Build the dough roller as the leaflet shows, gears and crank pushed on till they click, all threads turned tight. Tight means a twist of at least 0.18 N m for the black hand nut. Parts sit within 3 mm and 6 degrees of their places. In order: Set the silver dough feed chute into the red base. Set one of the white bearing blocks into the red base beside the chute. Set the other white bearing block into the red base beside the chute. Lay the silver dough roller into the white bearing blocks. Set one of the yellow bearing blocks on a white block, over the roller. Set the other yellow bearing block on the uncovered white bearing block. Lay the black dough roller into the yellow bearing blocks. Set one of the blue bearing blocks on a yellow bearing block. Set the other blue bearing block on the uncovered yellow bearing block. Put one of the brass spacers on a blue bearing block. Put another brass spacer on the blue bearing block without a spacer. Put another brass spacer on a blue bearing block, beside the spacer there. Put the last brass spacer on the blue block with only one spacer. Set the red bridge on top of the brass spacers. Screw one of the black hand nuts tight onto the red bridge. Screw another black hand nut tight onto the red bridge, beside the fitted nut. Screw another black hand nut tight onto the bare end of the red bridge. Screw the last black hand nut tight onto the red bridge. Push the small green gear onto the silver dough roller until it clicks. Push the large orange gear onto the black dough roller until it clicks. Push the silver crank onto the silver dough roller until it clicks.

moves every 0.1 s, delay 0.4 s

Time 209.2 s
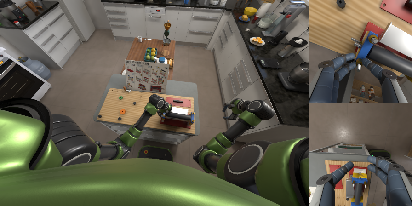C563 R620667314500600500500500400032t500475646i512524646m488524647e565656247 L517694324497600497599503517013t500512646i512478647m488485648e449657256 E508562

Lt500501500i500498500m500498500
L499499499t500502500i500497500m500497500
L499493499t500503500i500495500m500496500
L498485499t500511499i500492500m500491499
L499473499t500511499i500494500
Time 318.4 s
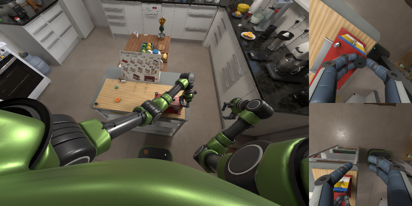C563 R619668316500600500502500400036t500473645i512526647m488526647e565655247 L556688345497600497536498407020t500520645i512483646m488483646e491627300 E508562

L499499500500469500500t500505499i500493500m500494500
L499499499500458500500t500503500
L499499498500454499500t500502500
L499499498500453499500i500498501m500498501
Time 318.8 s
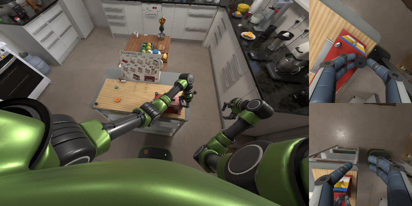C563 R619667316500600500502500400036t500473645i512526647m488526647e565655247 L556688345500600500537500407025t500523645i512481646m488480646e490630298 E508562

L498499501500456499500
L492499510500469500500
L487499519501484500500
L490499513
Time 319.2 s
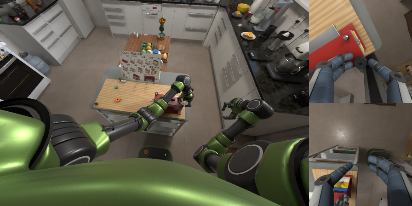C563 R619667316500600500502500400036t500473645i512526647m488526647e565655247 L556688345499600500576500435035t500527645i512475646m488475646e485636294 E508562

L495500500
L497500487500500500500
L494500481t500496500
L488500481
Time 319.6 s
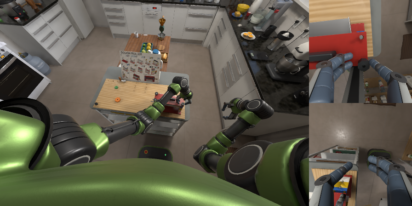C563 R620668316500600500502500400036t500473645i512526647m488526647e565655247 L554688349500600500593500464039t500530646i512474647m488474647e480640291 E508562

L486500482
L501500479t500493499
L518500476
L521499486
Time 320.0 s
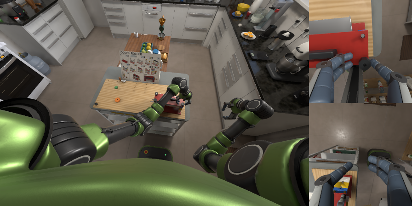C563 R619668315500600500502500400036t500473645i512526647m488526647e565655246 L553688346500600500594500465040t500531646i512474647m488474647e478641288 E508562

L512499501t500501500
L505499514
L506499520i500504499
L507499522
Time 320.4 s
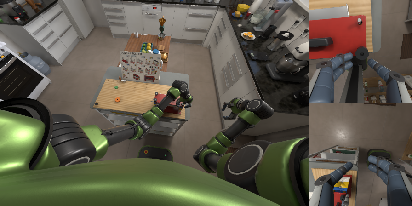C563 R620667316500600500502500400036t500473645i512526647m488526647e566655247 L555688339500600500594500465034t500525645i512474647m488474647e478644285 E508562

L507499522t500501500i500506499
L510499519i500506499
L510499515i500501500m500504499
L492499510
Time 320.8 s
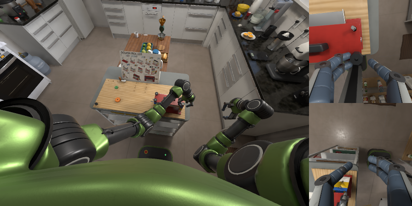C563 R620667316500600500502500400036t500473645i512526647m488526647e566655247 L558688343499600500594500465037t500526645i512470647m488474647e481641288 E508562

L471499505m500506498
L469499497i500499500m500505499
L481499488i500499500m500501500
L493499482m500499500
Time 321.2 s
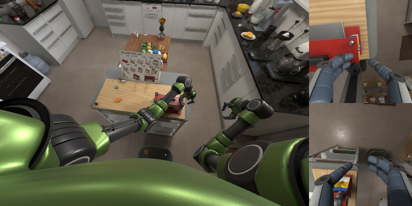C563 R620668316500600500502500400036t500473645i512526647m488526647e566655247 L561688349499600500593500465037t500527646i512475646m488470648e485636293 E508562

L494500479
L489500482t500496499m500499500
L487500484t500495499
L502499480t500494499
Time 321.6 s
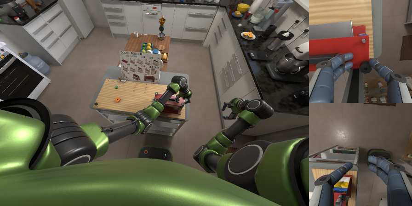C563 R619667315500600500502500400036t500473645i512526647m488526647e565655247 L554688349500600500594500465038t500530646i512474647m488475646e480640291 E508562

L519500476t500493499
L521499485
L512499501t500501500
L505499514
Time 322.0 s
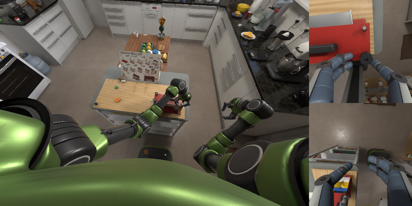C563 R619668316500600500502500400036t500473645i512526647m488526647e565655247 L551688343500600500594500465039t500531646i512474647m488474646e476643287 E508562

L506499520
L507499522i500505499
L507499523i500506499
L510499519i500506499
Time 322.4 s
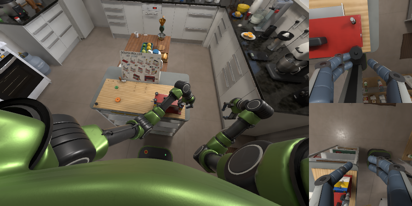C563 R620668316500600500502500400036t500473645i512526647m488526647e566655247 L557688340499600500593500465036t500526645i512471647m488474646e479643285 E508562

L510499515i500501500
L492499510m500505499
L471499506i500499500m500506499
L469499497i500499500m500506499
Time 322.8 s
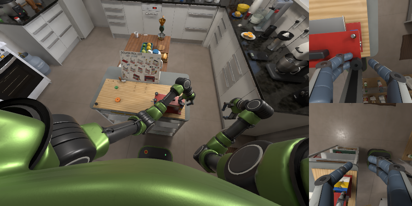C563 R620667316500600500502500400036t500473645i512526647m488526647e566655247 L559688347499600500593500465038t500527645i512474646m488470647e483639290 E508562

L482499488m500501500
L494499482
R499499499 L494500479
L488500481
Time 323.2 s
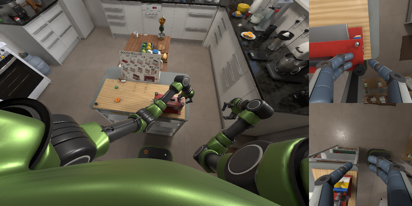C563 R619668316500600500502500400036t500473645i512526647m488526647e565655247 L555688350500600500593500464035t500527645i512475646m488474646e482637293 E508562

L486500484t500495499
L502500480
L519500476t500493499
L522499486
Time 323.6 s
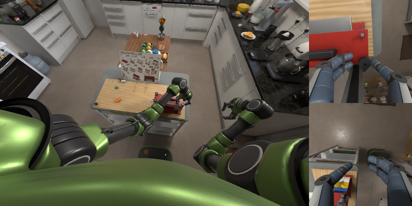C563 R619668315500600500502500400036t500473645i512526647m488526647e565655247 L553688345500600500594500465039t500531646i512474646m488475646e478642288 E508562

L512499501t500500501
L505499515t500502500
L505499519t500502500
L506498514i500504499
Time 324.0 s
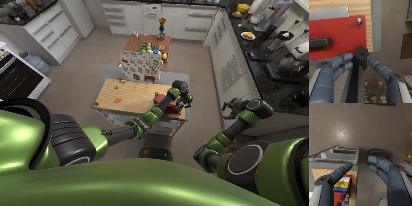C563 R620667316500600500502500400036t500473645i512526647m488526647e566655247 L555688339500600500593500464034t500526645i512474646m488475646e478644285 E508562

Li500506499
Li500506499m500499500
L500499500i500506499m500501500
Li500506499
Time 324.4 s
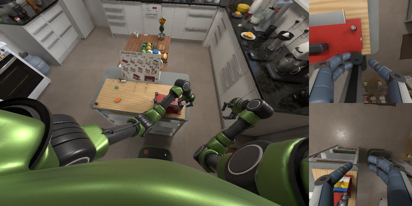C563 R620668316500600500502500400036t500473645i512526647m488526647e566655247 L558688343499600500594500465037t500527645i512470647m488475646e481641288 E508562

Li500507499m500502500
hold
L501499506i500507499m500503500
L503499513i500507499
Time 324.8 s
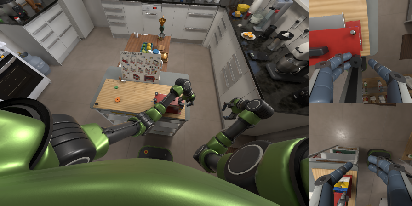C563 R620667316500600500502500400036t500473645i512526647m488526647e566655247 L559688344500600500593500465038t500527645i512471647m488472647e482640289 E508562

L508499516m500504499
L512499515i500501499
L496499511i500497500m500507499
L474499507i500496501m500508499
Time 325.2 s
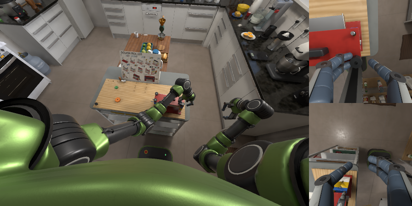C563 R620667316500600500502500400036t500473645i512526647m488526647e566655247 L559688345499600500593500465037t500527645i512474647m488471647e482640289 E508562

L468499499m500508499
L479499490m500501499
L492498483i500499500m500498500
L495500479t500499500m500497500
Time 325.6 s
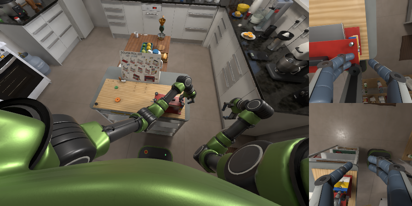C563 R620668316500600500502500400036t500473645i512526647m488526647e565655247 L560688350500600500593500464035t500527645i512477646m488473647e485636293 E508562

L490500481
L485500484t500496500
L498500481t500495499
L517500476t500494499
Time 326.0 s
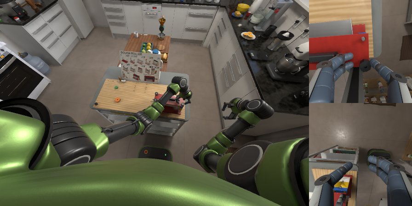C563 R620667316500600500502500400036t500473645i512526647m488526647e565655247 L554688347500600500594500465038t500530646i512474647m488476646e480640290 E508562

L522499483t500494499
L514499498t500499500
L505499512t500501500
L505500519
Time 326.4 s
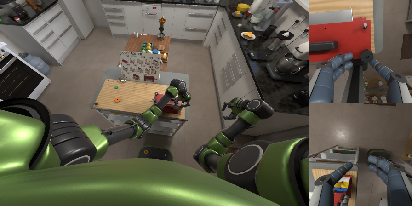C563 R619667316500600500502500400036t500473645i512526647m488526647e565655247 L552688342500600500593500465037t500528646i512474647m488474646e476644286 E508562

L507499522i500504499
L507499523t500501500i500506499
L510498520
L512498516i500502500
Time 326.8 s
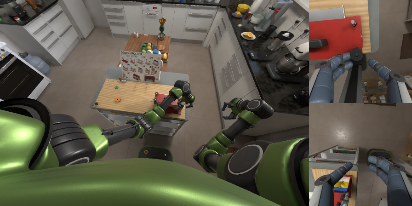C563 R620668316500600500502500400036t500473645i512526647m488526647e566655247 L557688341499600500594500465036t500526645i512470647m488474646e480643286 E508562

L497498511i500499500
L474499507m500506499
L468499499m500506499
L479500490m500501500
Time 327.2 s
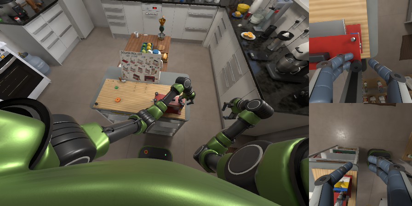C563 R620667316500600500502500400036t500473645i512526647m488526647e566655247 L560688348499600500593500465037t500527645i512475646m488470647e484638291 E508562

L492499483
L495500479
L490500480
L485500484t500496499
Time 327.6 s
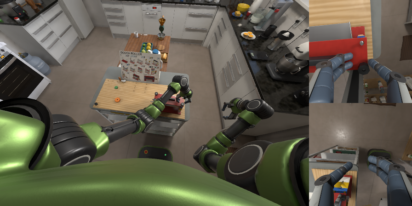C563 R619668316500600500502500400036t500473645i512526647m488526647e565655247 L554688350500600500593500464036t500527645i512474647m488475646e480639292 E508562

L498500481t500495499
L517500476t500494499
L522499483t500494499
L514499498t500499500
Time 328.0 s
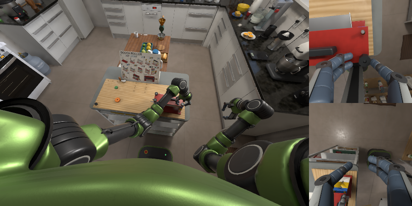C563 R619668316500600500502500400036t500473645i512526647m488526647e565655247 L552688344500600500594500465040t500531646i512474647m488474646e477642287 E508562

L505499513t500501500
L505499519
L507499522i500505499
L507499523
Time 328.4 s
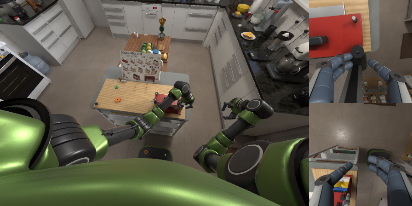C563 R620667316500600500502500400036t500473645i512526647m488526647e566655247 L557688339500600500593500464035t500525645i512472647m488474646e479644285 E508562

L510499520i500506499
L512499516i500502500
L496499510i500499500m500505499
L473498507
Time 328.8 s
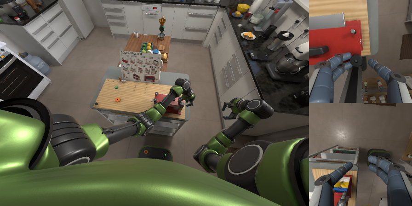C563 R620667316500600500502500400036t500473645i512526647m488526647e566655247 L558688345499600499593500465037t500526645i512472647m488473647e481640289 E508562

L468499499m500506499
L479499490m500501500
L492499483
L495500479t500499500
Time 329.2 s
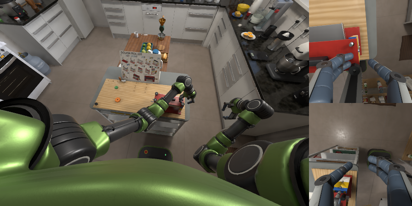C563 R620668316500600500502500400036t500473645i512526647m488526647e565655247 L560688350500600500593500464036t500527645i512475646m488472647e485636293 E508562

L490500480t500497500
L485500484t500496500m500499500
L498500481t500495499
L517500476t500494499
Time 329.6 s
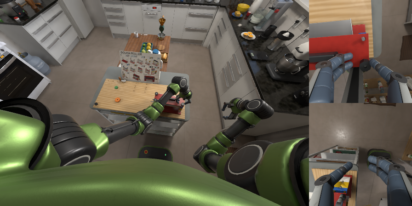C563 R619667316500600500502500400036t500473645i512526647m488526647e565655247 L554688347500600500594500465039t500530646i512474646m488475646e479640290 E508562

L522499483t500494499
L514499498t500499500
L505499512t500501500
L506500519
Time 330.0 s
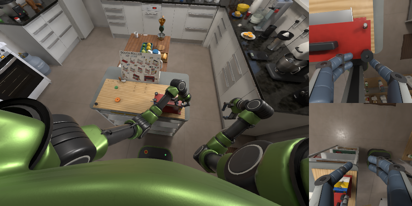C563 R619667316500600500502500400036t500473645i512526647m488526647e565655247 L552688342500600500594500465037t500528646i512474646m488474646e476644286 E508562

L507499522i500504500
L507499523i500506499
L509498520
L512498516i500502500m500503500
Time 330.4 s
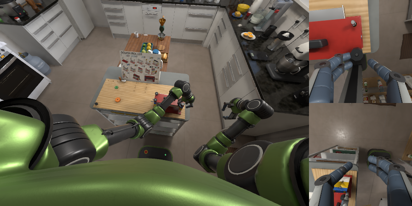C563 R620668316500600500502500400036t500473645i512526647m488526647e566655247 L557688341499600500594500465037t500526645i512470647m488474646e480643286 E508562

L496499511i500499500m500505499
L473499507m500506499
L465500503m500505499
L474499500m500501500
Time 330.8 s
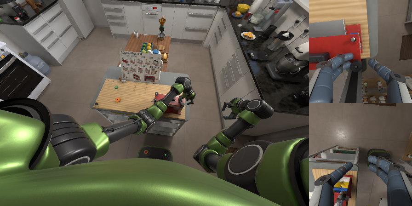C563 R620667316500600500502500400036t500473645i512526647m488526647e566655247 L560688348499600500593500465037t500527645i512475646m488469647e484638291 E508562

Lm500499500
Lt500499500
hold
Lt500496499
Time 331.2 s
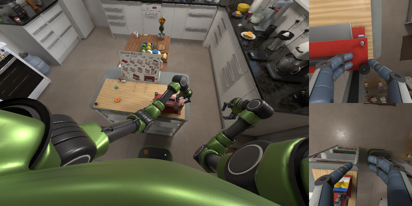C563 R619668316500600500502500400036t500473645i512526647m488526647e565655247 L553688351500600500593500464035t500527645i512474646m488475646e480639292 E508562

L500499494
L502499488t500495499
L501500482
L497500478t500496500
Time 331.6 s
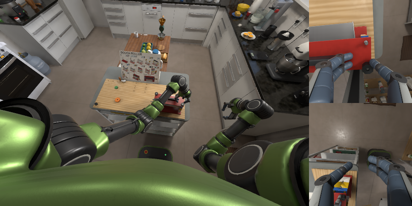C563 R619668316500600500502500400036t500473645i512526647m488526647e565655247 L552688351500600500593500465039t500530646i512474646m488474646e479640291 E508562

L489500478t500496500
L484500481
L496500479t500493499
L515501475t500491498
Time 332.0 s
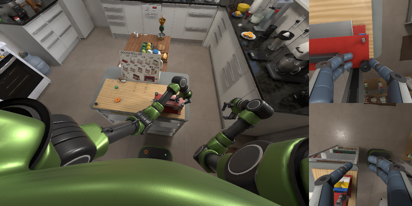C563 R619668315500600500502500400036t500473645i512526647m488526647e565655246 L554688348500600500594500465038t500529646i512474646m488474646e479640290 E508562

L522500483t500493498
L514500498t500501500
L506499513t500503500
L506499520t500504501i500502500
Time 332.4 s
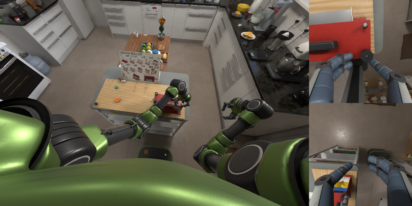C563 R619667316500600500502500400036t500473645i512526647m488526647e565655247 L551688342500600500594500465035t500527646i512474646m488474646e476644286 E508562

L508498523i500504500
L507499522i500505500
L509499519
L512498516i500501500m500504500
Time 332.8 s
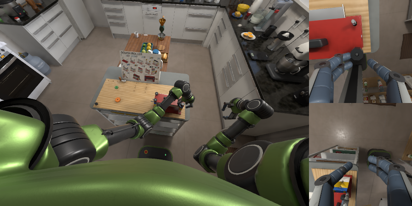C563 R620668316500600500502500400036t500473645i512526647m488526647e566655248 L557688341499600500594500465036t500525645i512470647m488474646e479643286 E508562

L496499510m500505500
L473499506m500507500
L467500498
L479499490m500501500
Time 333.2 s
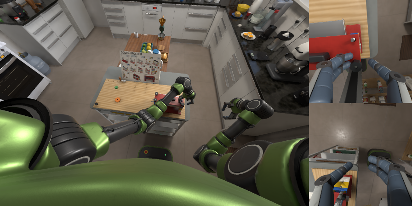C563 R620667316500600500502500400036t500473645i512526647m488526647e566655247 L560688348500600500593500465038t500527646i512475647m488469647e484638292 E508562

L492499483m500499500
L495499479
L490501479
L485500481t500496499
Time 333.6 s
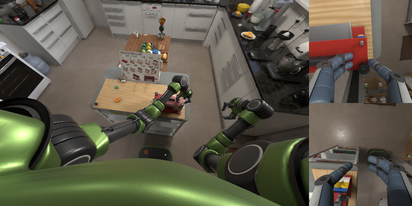C563 R619668316500600500502500400036t500473645i512526647m488526647e565655247 L554688350500600500593500464035t500527646i512474647m488476647e480639292 E508562

L497499480t500494499
L516500475
L522500483t500494499
L514500498t500499500
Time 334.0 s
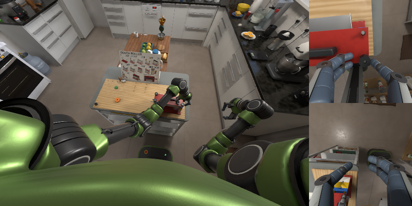C563 R619668315500600500502500400036t500473645i512526647m488526647e565655246 L552688344500600500594500465040t500532646i512474647m488475647e477642287 E508562

L506499513t500501500
L506499520t500502500
L508498523
L507499523i500505499
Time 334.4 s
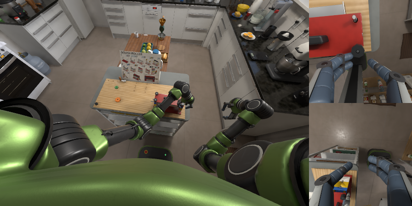C563 R620667316500600500502500400036t500473645i512526647m488526647e566655247 L557688339500600500593500464034t500525645i512473647m488474647e479644285 E508562

L509499520i500506498
L513498516i500502499m500504499
L502499501
L485499487m500506498
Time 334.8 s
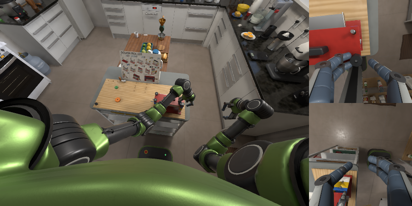C563 R620668316500600500502500400036t500473645i512526647m488526647e566655247 L559688345499600499593500465038t500527645i512472647m488472647e482640289 E508562

L478500482500489500500i500499501m500507498
L482500484500476500500
L492498493500464500500m500505499
L497499498500461500500m500501500
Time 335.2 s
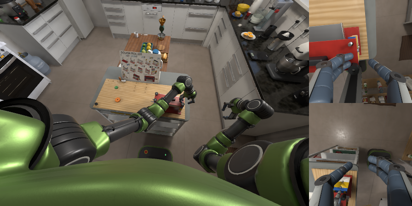C563 R620668316500600500502500400036t500473645i512526647m488526647e565655247 L561688349500600500593500464037t500527645i512475646m488470647e485636293 E508562

L499499500500469499500m500498501
hold
hold
hold
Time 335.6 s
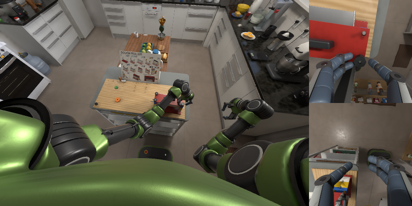C563 R620667316500600500502500400036t500473645i512526647m488526647e566655247 L556688345500600500600500491035t500527645i512474647m488477646e479643286 E508562

L498499499m500499500
hold
hold
hold
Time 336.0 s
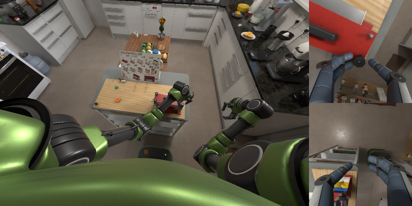C563 R620668316500600500502500400036t500473645i512526647m488526647e565655247 L556688345500600500599500513036t500527645i512474647m488475647e477645283 E508562

L498500499
hold
L498500499
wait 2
Lt500495500i500506500m500505500
